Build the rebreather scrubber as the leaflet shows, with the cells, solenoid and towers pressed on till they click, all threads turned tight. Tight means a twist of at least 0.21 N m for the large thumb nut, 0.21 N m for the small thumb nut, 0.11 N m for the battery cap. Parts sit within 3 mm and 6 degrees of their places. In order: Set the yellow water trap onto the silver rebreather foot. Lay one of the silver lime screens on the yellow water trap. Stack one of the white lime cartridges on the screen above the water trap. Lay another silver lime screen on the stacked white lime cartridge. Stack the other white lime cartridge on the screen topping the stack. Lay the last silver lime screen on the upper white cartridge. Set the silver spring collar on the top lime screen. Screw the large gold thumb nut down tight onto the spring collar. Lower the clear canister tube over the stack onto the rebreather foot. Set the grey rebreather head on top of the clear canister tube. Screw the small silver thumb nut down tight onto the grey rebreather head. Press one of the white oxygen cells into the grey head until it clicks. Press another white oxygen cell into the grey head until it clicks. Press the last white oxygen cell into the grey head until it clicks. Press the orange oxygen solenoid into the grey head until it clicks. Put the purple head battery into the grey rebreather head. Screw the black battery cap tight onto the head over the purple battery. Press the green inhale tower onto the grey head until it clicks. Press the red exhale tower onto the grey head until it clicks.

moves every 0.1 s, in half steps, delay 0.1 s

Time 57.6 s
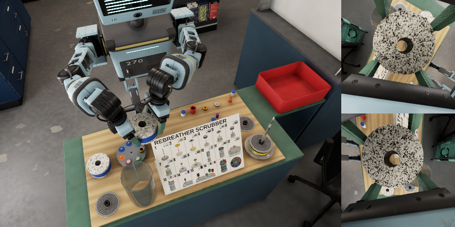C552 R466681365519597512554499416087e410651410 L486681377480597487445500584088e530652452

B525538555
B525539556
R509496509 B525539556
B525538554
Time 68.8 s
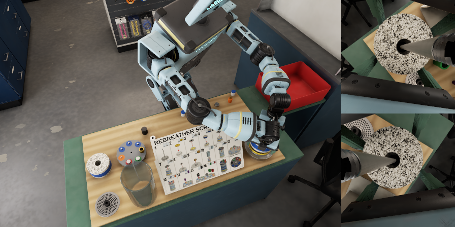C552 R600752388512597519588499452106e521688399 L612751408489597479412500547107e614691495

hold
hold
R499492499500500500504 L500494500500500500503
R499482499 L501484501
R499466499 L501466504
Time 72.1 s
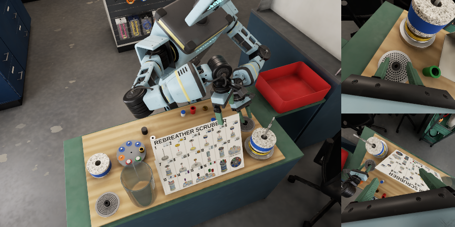C552 R544681389523596485447500415110e459656387 L597759438536577447417500444046e626716527

R477506502501508501500
R490502501
R494500500
hold
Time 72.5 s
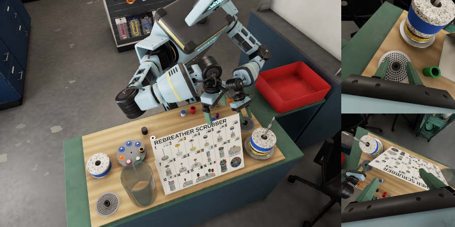C552 R539682389522596485443500418110e456657387 L598759438536577447417500444046e626716527

hold
hold
L501530501
L503554500
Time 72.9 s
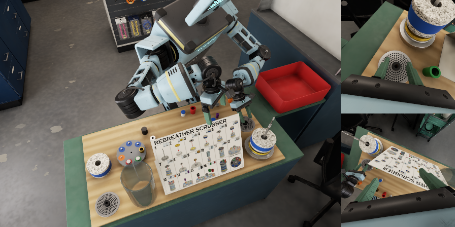C552 R539682389522596485443500418110e456657387 L598760438536577447417500444046e626716527

L501544501
L500518500
hold
hold
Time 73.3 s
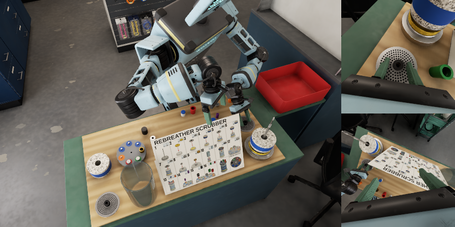C552 R539682389522596485443500418110e456657387 L598767438536577447417500444046e624720528

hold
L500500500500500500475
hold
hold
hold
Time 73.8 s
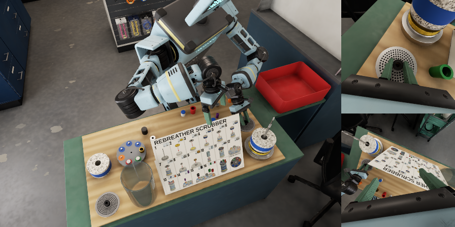C552 R539682389522596485443500418110e456657387 L598767438536577447417500444027e624720528

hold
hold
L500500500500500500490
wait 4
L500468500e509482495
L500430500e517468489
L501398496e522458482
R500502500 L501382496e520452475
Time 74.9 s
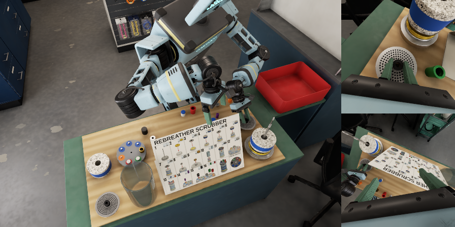C552 R539682389522596485443500418110e456657387 L598757438536577447417499444027e627714526

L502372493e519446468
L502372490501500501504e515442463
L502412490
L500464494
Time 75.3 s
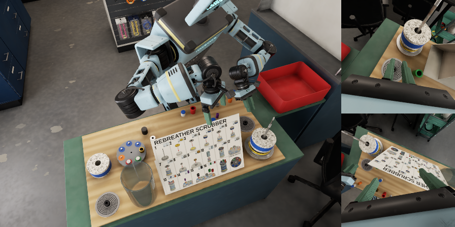C552 R539682389521597485443500418110e456657387 L598730436535577447417499444021e630703520

hold
hold
L500500500500500500525
hold
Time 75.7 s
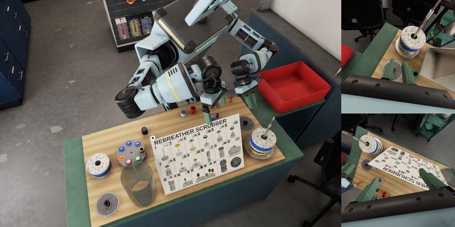C552 R539682389522596485443500418110e456657387 L598728436535577447417499444028e630702519

hold
hold
hold
hold
L503472486500504500500
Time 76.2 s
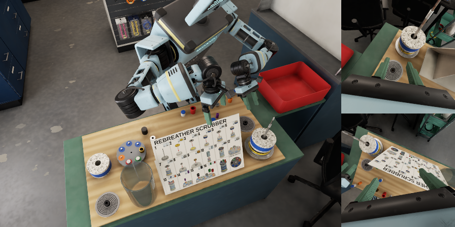C552 R539682389522596485443500418110e456657387 L598728436535577447417499444046e630702519

L508442470500508500500
L514420445500512500500
L517414423500514500500
L521412410500518500500e490434452
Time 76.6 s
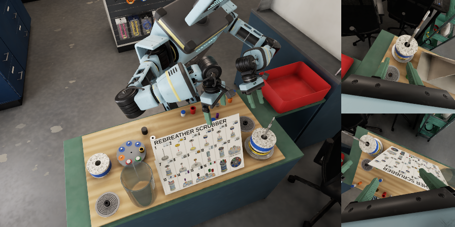C552 R539682389522596485443500418110e456657387 L601715427531577445414499450046e630697515

L523416406500520500500e485432453
L523420403499518499500
L523426403499518499500
L523438411499516499500
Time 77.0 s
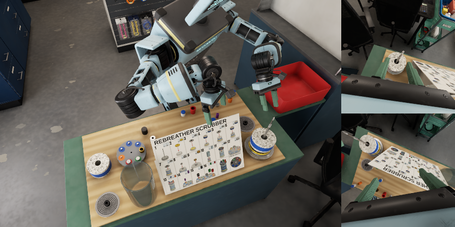C552 R539682389521596485443500418110e456657387 L606695403522577441407499464046e624679501

L520454423499512499500
L515484444499508499500
L511506462
L507512482499502501500
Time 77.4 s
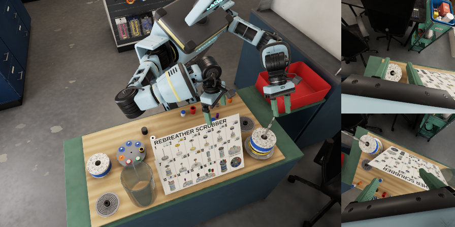C552 R539682389521596485443500418110e456657387 L610690390518577439405499470046e617674494

hold
hold
hold
hold
B500499499
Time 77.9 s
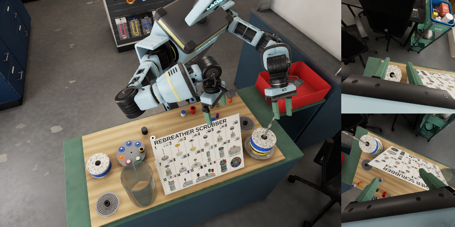C552 R539682389522596485443500418110e456657387 L610690390517577438404498471046e617674494

L500500500 B499496498
B497493496
B496490494
B496487492
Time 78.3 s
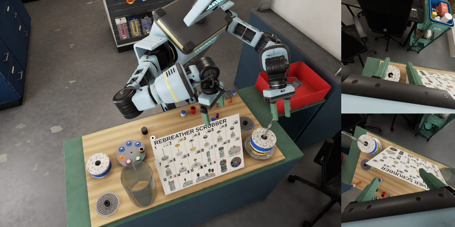C552 R535682388521597485442500419110e452657387 L606691387517577438404498472046e614674491

B495485491
B494482490
B493480488
B493477486
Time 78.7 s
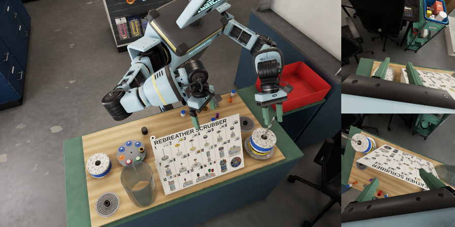C552 R526682384521597484440500420110e444657385 L596691382515577438403498474046e608674486

B492475485
B491473484
B490471483
B489469482
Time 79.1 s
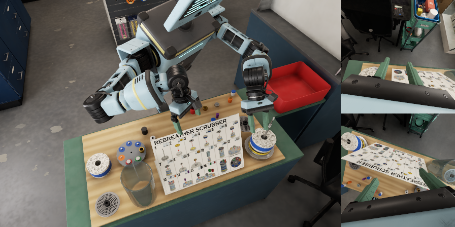C552 R508682378520597483436500423110e428657383 L579691372512577437402498479046e596674477

B488468480
B488466479
B488465479
B488463478
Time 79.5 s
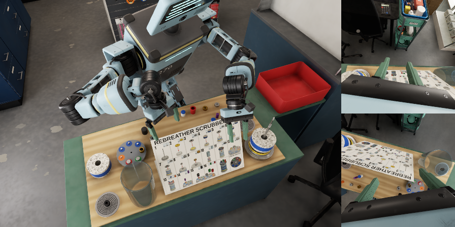C552 R485682371519596482431500427110e406657382 L555690361508577436401498485046e580674465

B487463478
B487462478
B486461477
B486461476
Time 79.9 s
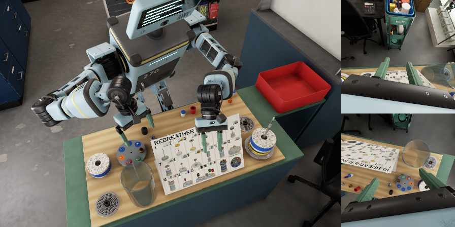C552 R459682365518596481427500432110e381657381 L528690351504577436400498492046e560674452

B486461476
B487462477
B487462477
B487462477
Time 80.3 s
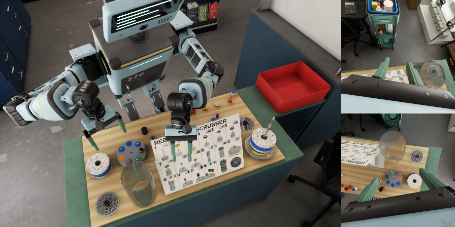C552 R428682361516596479421500438110e348657383 L496690341499577436400498500046e533674438

B487462478
B487464479
B488464479
B488466479
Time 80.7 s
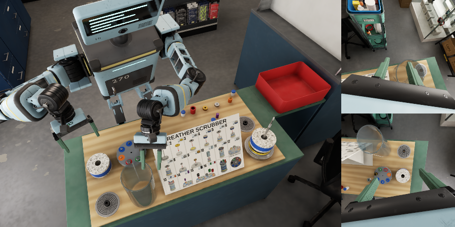C552 R402682359515596478417500444110e324657387 L468690334495577436400498507046e512674429

B489468480
B489469481
B490471483
B491473484
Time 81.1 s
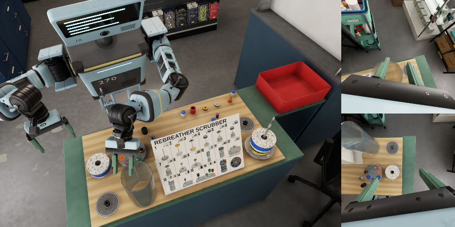C552 R379682359514596477414500449110e303657391 L444690331491577437401498512046e493674423

B492475485
B492477486
B493479488
B494481489
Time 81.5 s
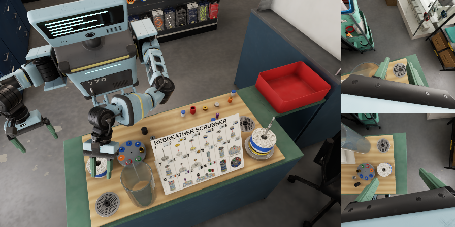C552 R363682360513596477412500452110e288657395 L426690329488577437401498517046e479674418

B495484491
B495487492
B496490494
B498493495
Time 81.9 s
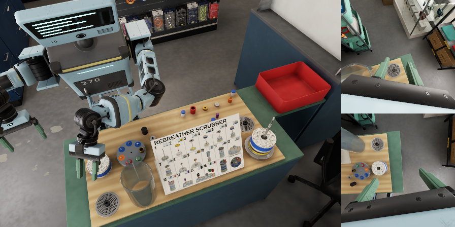C552 R353682361512596477411500455110e279657398 L415690328487577437402498519046e471674416

B499496497
hold
hold
hold
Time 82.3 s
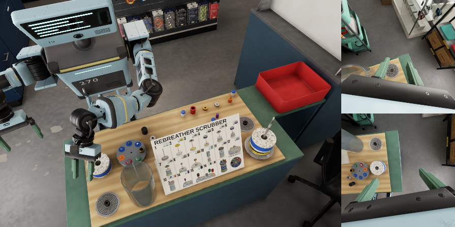C552 R351682361512596477411500455110e277657398 L414690328486577437402498520046e469674416

hold
hold
L490530505
L482562511
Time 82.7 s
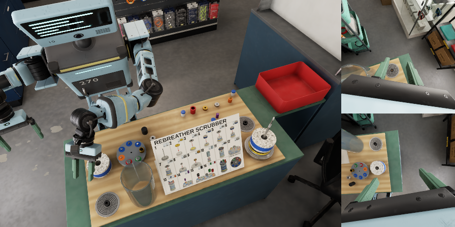C552 R351682361512596477411500455110e278657398 L413693328486577437402498519046e469676416

L474590515
L470604516
L474616515e494560511
L485618508e496558513
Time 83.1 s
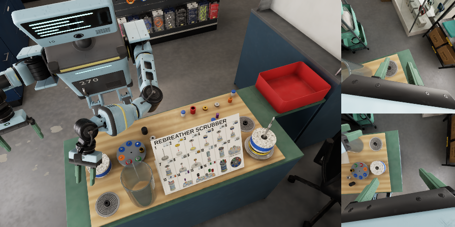C552 R351682361512596477411500455110e278657398 L407715331487577438402499519046e468688418

L500620500e497558516
L511622493e495556517
L521618486e493550517
L524612483e491544516
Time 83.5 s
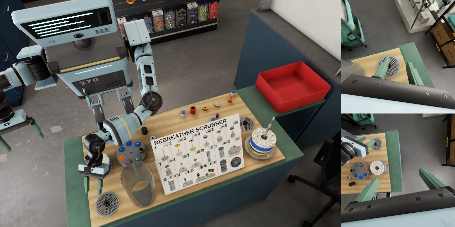C552 R351682361512596477411500455110e278657398 L408738330487577438402499519046e468698421

L524592485e488534513
L521566488
L513542494
L503526499
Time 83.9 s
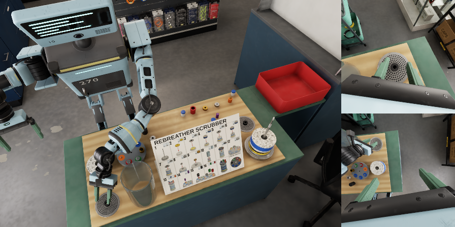C552 R351682361512596477411500455110e278657398 L414758327487577438402499519046e465706424

L498510499
L500504500
hold
hold
hold
